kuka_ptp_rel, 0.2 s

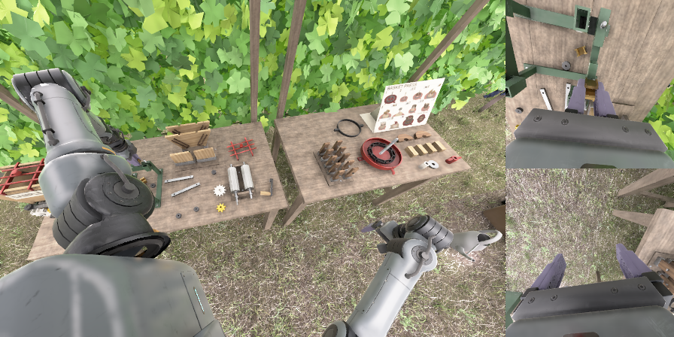R joints 39 -7 -10 63 4 -102 8, 628 -132 223, 0 0 -100, 0 100 0, 94. L joints 34 101 -134 69 11 30 67, -63 785 151, 0 0 -100, 36 93 0, 20. Torso joints 638. Base. Head 57 60. Camera 196 56 904, 27 42 -87, 84 -54 0

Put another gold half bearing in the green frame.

L: PTP_REL {A1 0.88, A2 -1.15, A3 -2.09, A4 -0.96, A5 1.50, A6 -0.19, A7 1.26}
L: GRIP(0.4)
